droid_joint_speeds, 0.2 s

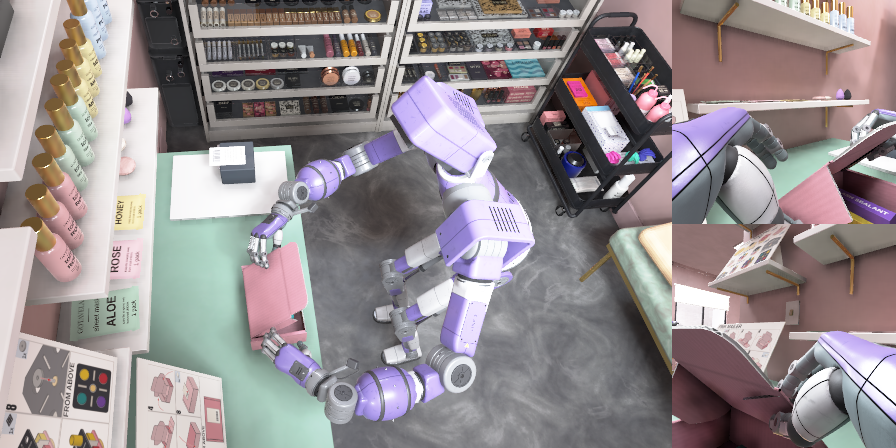R joints 57 20 -36 94 72 -31 -3, 567 68 956, 13 77 -62, 75 33 58, 3, tips 15 37 124, 22 55 124, 4 55 124, -13 58 121. L joints 43 48 0 82 116 -63 -34, 538 294 972, 13 -74 -66, -82 30 -50, 67, tips 15 -5 125, 21 -88 125, 4 -87 125, -12 -88 122. Torso joints 429. Base. Camera 580 716 2180, -15 -52 -84, -98 15 8

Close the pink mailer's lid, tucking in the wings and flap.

[0.00, 0.00, 0.00, 0.00, 0.00, 0.00, 0.00, 1.00, 0.000, 0.000, 0.000, 0.000, 0.000, 0.000, 0.000, 0.000, 0.000, 0.000, 0.000, 0.000, 0.08, 0.48, -0.23, 0.34, -0.13, 0.16, 1.50, 0.31, 0.000, 0.000, 0.000, 0.000, 0.000, 0.000, 0.000, 0.000, 0.000, 0.000, 0.000, 0.000, 0.001, 0.000, 0.000, 0.00]
